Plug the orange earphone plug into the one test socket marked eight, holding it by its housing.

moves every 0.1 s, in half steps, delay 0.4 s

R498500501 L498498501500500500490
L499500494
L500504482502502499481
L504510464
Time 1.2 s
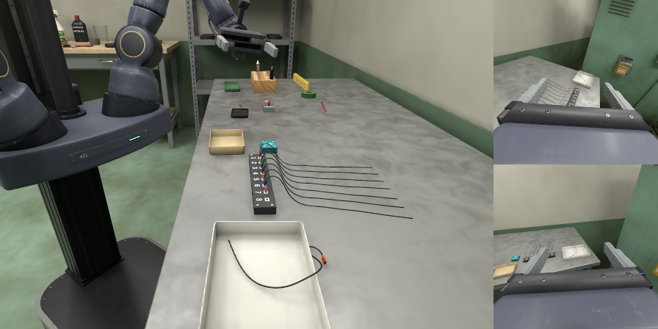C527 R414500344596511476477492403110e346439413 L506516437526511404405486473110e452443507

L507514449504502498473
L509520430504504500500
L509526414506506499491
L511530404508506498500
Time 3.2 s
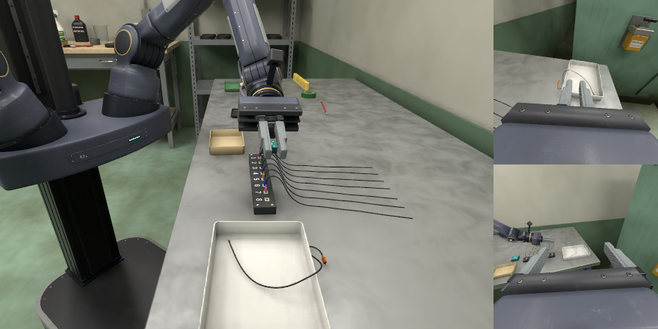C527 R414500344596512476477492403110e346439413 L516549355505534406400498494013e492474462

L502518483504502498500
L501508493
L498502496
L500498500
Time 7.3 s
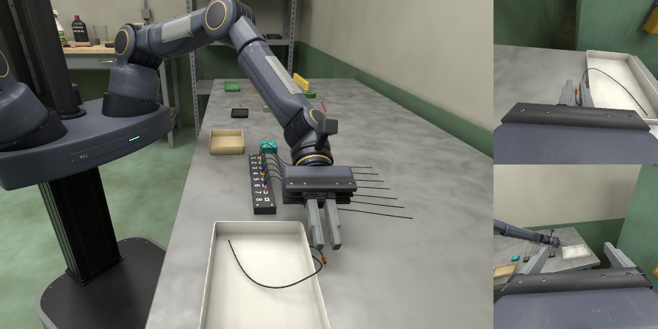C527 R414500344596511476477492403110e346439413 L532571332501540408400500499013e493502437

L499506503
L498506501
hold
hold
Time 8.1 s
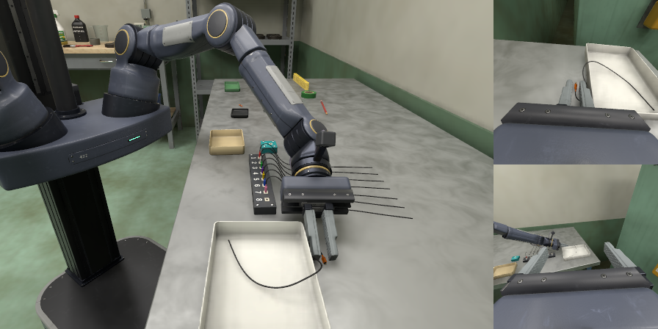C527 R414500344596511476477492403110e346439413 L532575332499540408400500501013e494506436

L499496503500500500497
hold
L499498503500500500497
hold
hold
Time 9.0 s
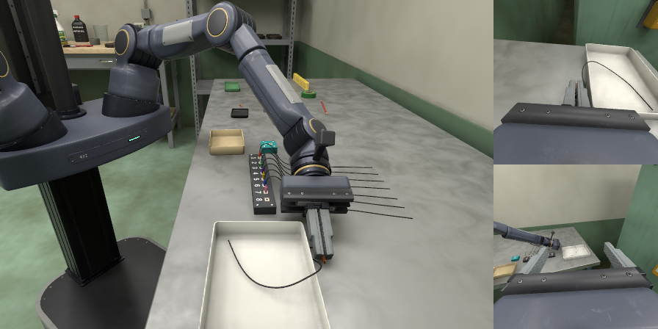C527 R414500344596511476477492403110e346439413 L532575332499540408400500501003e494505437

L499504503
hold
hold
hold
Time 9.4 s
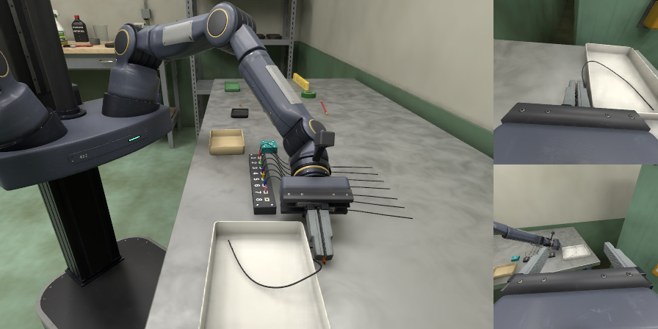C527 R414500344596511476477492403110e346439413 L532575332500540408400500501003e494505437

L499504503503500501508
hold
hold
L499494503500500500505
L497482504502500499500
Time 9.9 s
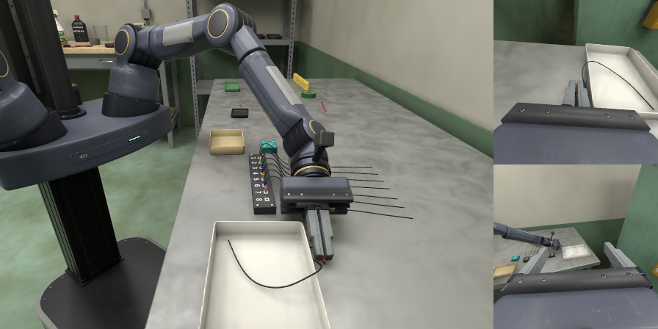C527 R414500344596511476477492403110e346439413 L532575332499539408400500501003e494506437

L496468502509500500500
L495460503518500500500
L489456506529500499500
L488454511535498498500
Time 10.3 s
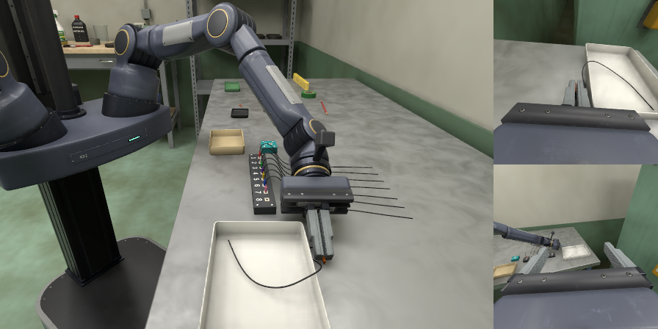C527 R414500343596512476477492403110e346439413 L532574332499540408400500501003e494504437

L484454513537498497500
L483456515539498498500
L481460519539498498500
L478466523539498498500
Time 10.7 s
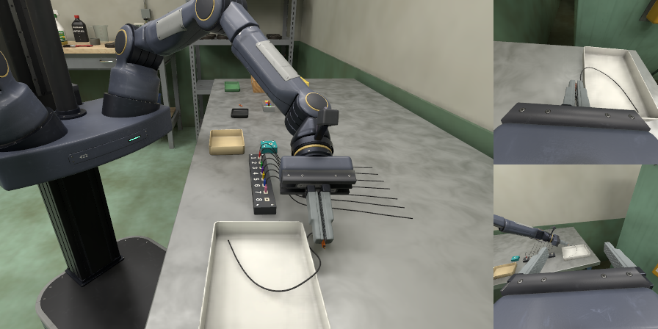C527 R414500344596511476477492403110e346439413 L530566333500556417400500500003e486492432

L474470527539500498500
L472476528540500499500
L468480530540498499500
L466484531540498499500
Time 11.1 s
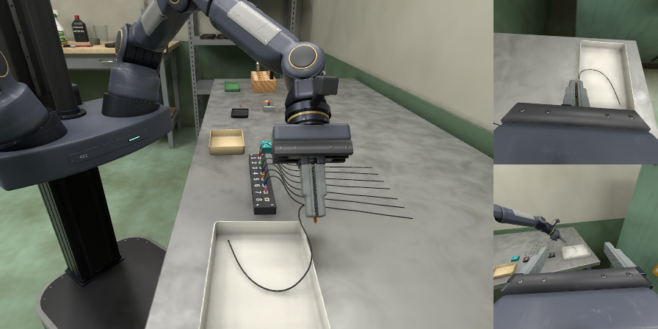C527 R414500343596511476477492403110e346439413 L526558337502576435400502499003e472483425

L466488531538498499500
L466492534538500499500
L464494535539500498500
L465496536540500499500
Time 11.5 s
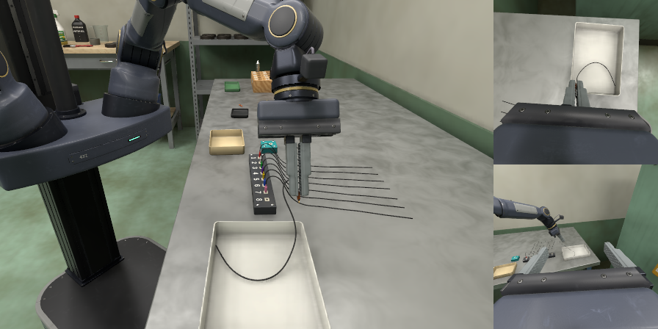C527 R414500343596511476477492403110e346439413 L521553342504591459400504499003e463481419

L464498535540498499500
L463500537539498498500
L462504535538498499500
L464504535538500499500
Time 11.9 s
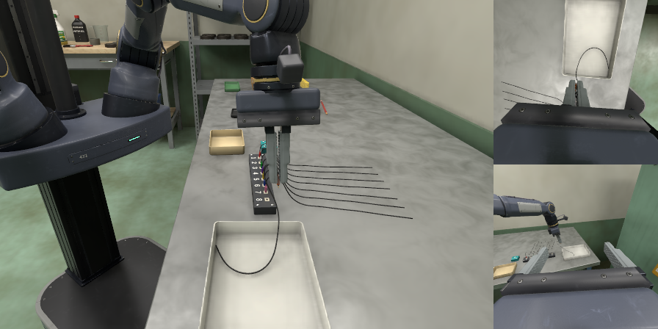C527 R414500343596511476477492403110e346439413 L514552349505599485400505500003e458484415

L469506532534500500500
L476506528529500499500
L479506524524498499500
L482504518518498500500
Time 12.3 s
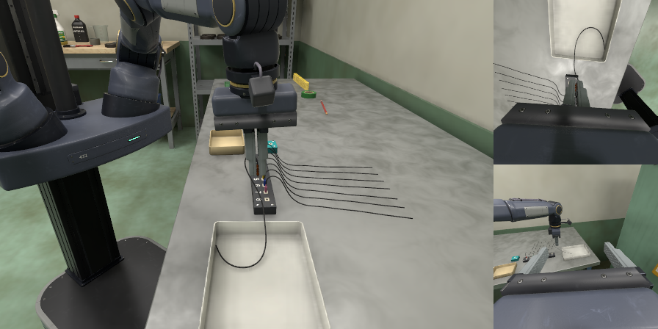C527 R414500343596511476477492403110e346439413 L506552356507599513400507500003e455490410

L487502514513500500500
L494500510509500500500
L495500507
L498500505
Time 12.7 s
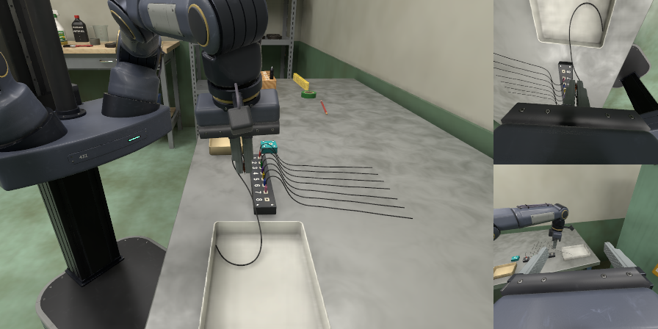C527 R414500343596511476477492403110e346439413 L502554360507595530400507501003e454497408

hold
hold
hold
hold
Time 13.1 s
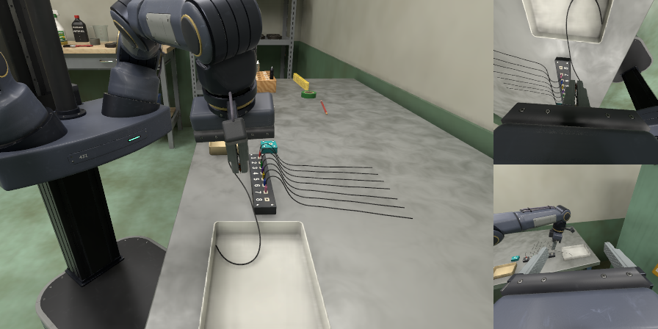C527 R414500343596511476477492403110e346439413 L501554361507594534400507501003e455498408

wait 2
L507502505
L515504508
L528512515
L537520519501500502500
L540532520
L539540518502500499500
L527538513
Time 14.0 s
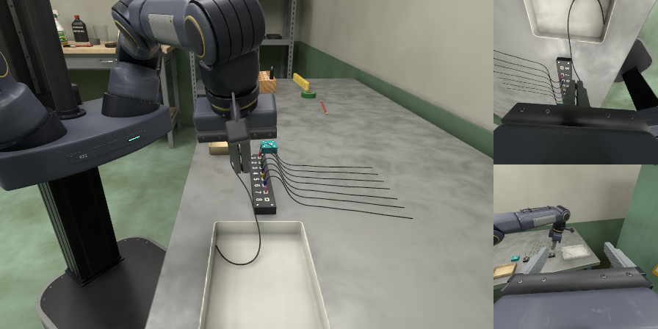C527 R414500343596511476477492403110e346439413 L503555362507594534400507501003e457500408

L516532510
L508526507
L505516504
L501506502
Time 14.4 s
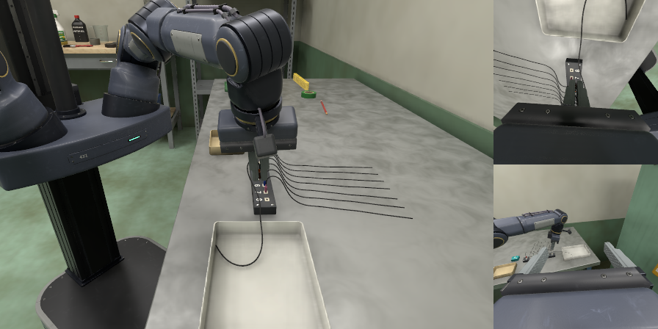C527 R414500343596511476477492403110e346439413 L511562365507593535400507501003e463506409

hold
hold
hold
hold
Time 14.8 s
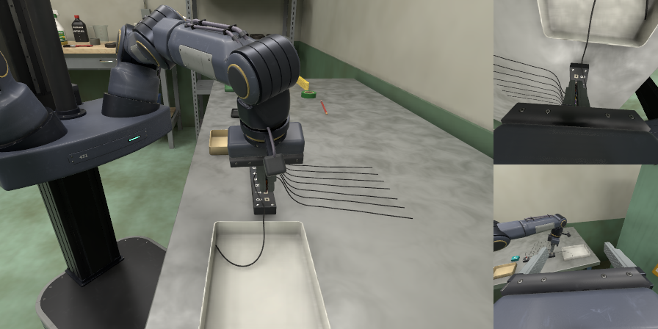C527 R414500343596511476477492403110e346439413 L513567366507593535400507501003e464508409

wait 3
L499504503
L498510501
L498512501
L501508502
L501506502
L499504503
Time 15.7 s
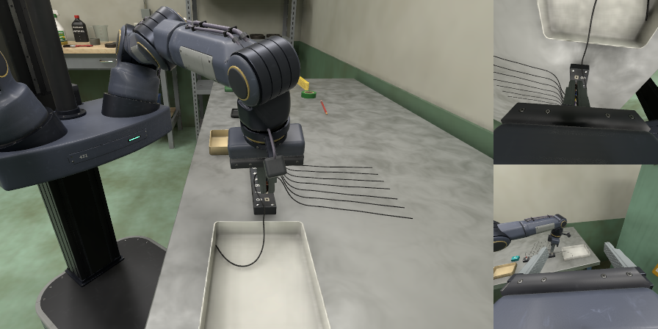C527 R414500343596511476477492403110e346439413 L513567366507593535400507501003e464509409

L497504504
L499504503
L499504503
L499506503
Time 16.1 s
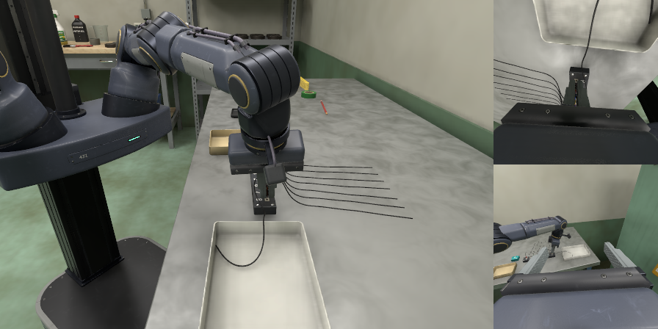C527 R414500343596511476477492403110e346439413 L513570365507593535400507501003e464511409

hold
hold
hold
L499504503500500500490
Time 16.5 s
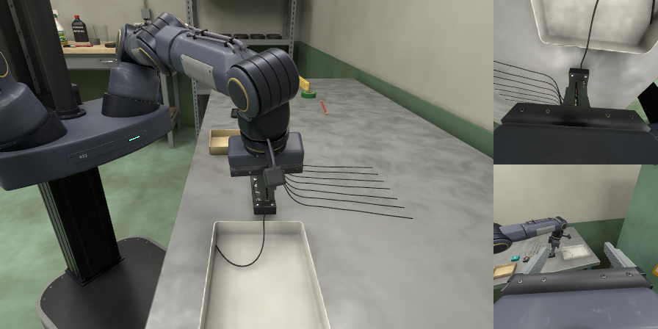C527 R414500343596511476477492403110e346439413 L513570365507593535400507501003e464511409

L499506503
hold
L499508503
hold
L499506503499500503500
hold
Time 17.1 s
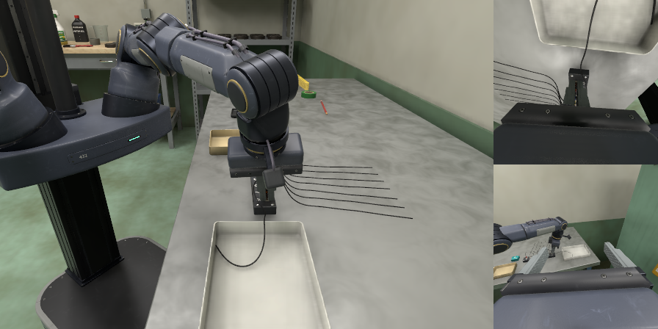C527 R414500343596511476477492403110e346439413 L513571365508593536400508501003e464511409

hold
hold
hold
L499508503498498501500
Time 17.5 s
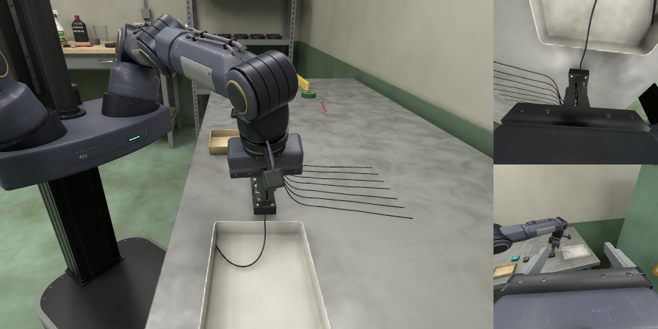C527 R414500343596511476477492403110e346439413 L513571365507593536400507501003e465512410

L501510502496496502500
L500512500496496502500
L500514500496496502500
L500514500496496502500
L500514500497498504500
hold
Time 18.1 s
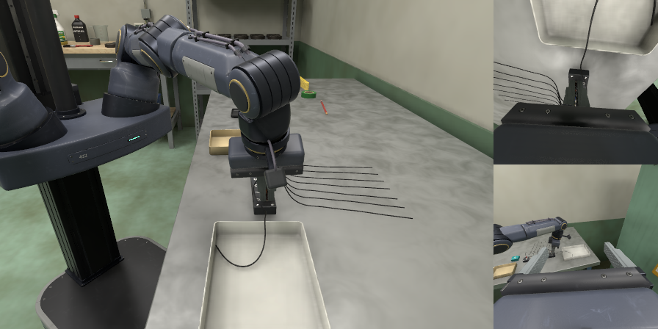C527 R414500343596511476477492403110e346439413 L513571365506594535400507500003e466512410

hold
hold
L499506503
L499500503498500501510
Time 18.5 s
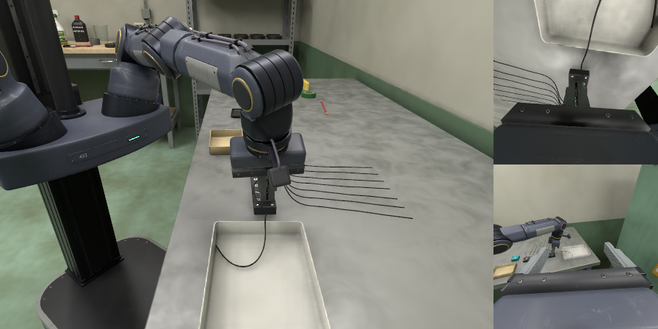C527 R414500344596511476477492403110e346439413 L513571365505594534400506498003e467514410

L499500503498500501506
L499500503496500502500
L500500500487498505500
L501496497478496509500e480442501
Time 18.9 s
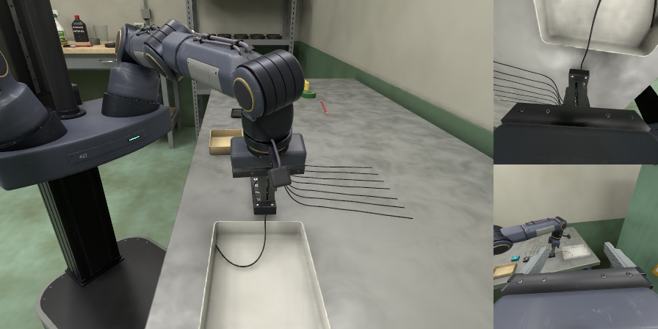C527 R414500343596511476477492403110e346439413 L513571365504594534400505498003e466512410

L499494498481498507500
hold
hold
hold
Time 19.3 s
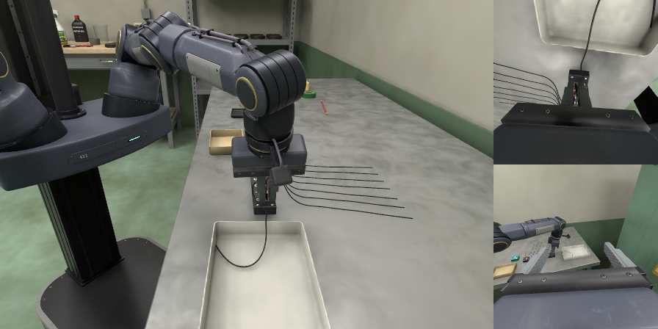C527 R414500343596511476477492403110e346439413 L513571365502596529400503497007e463505410

L499500503500500500492
hold
hold
hold
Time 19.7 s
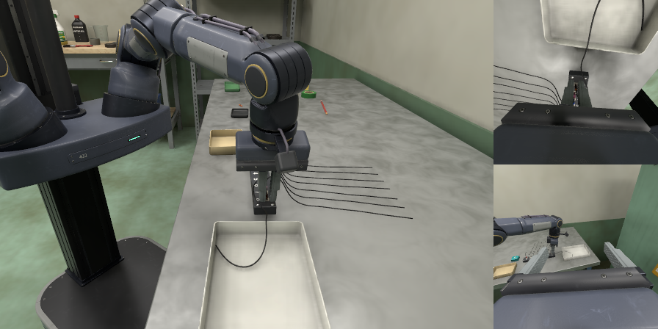C527 R414500343596511476477492403110e346439413 L513571365499597523400500496007e463502410

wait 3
L499498503
hold
hold
L499502503
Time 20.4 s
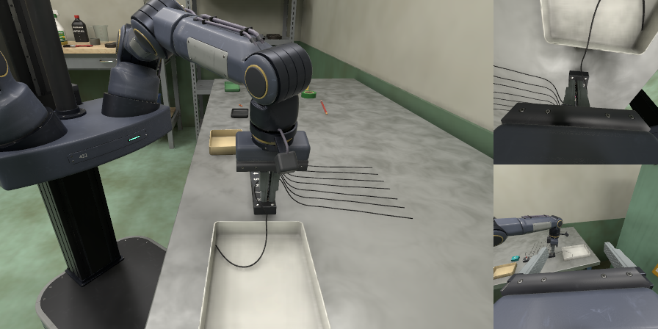C527 R414500343596511476477492403110e346439413 L513571365499597523400500496003e463503410

L499506503
L499508503
L499512503
L499514503
L499514503
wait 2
L499504503
L499498503
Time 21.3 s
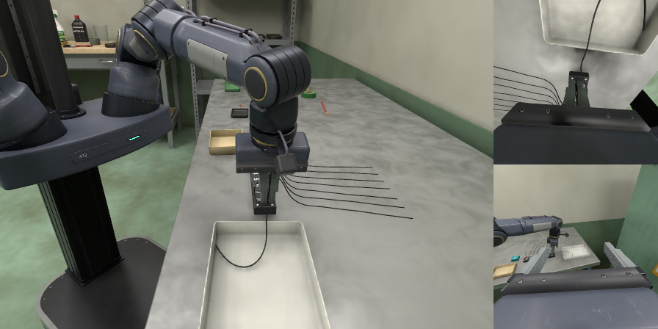C527 R414500343596511476477492403110e346439413 L513572365499597523400500496003e463503410

L499496503
hold
hold
hold
hold
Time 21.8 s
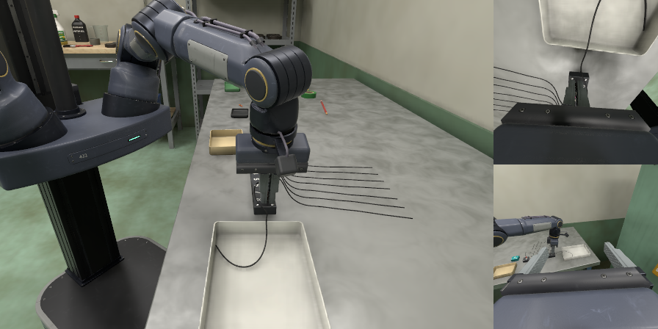C527 R414500343596511476477492403110e346439413 L513572365499597523400500496003e463503410

L499494503
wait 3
L499502503
L499506503
hold
hold
L499502503
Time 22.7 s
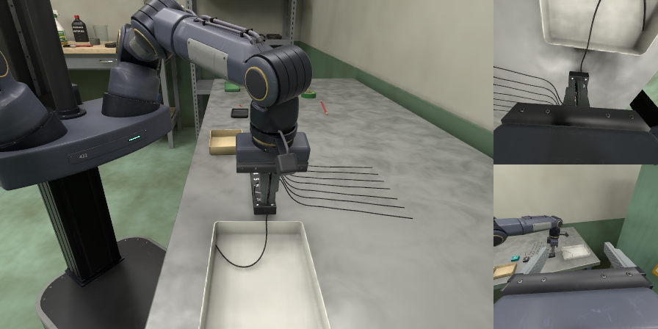C527 R414500343596511476477492403110e346439413 L513572365499597523400500496003e463503410

L499498503498500501510
hold
hold
hold
hold
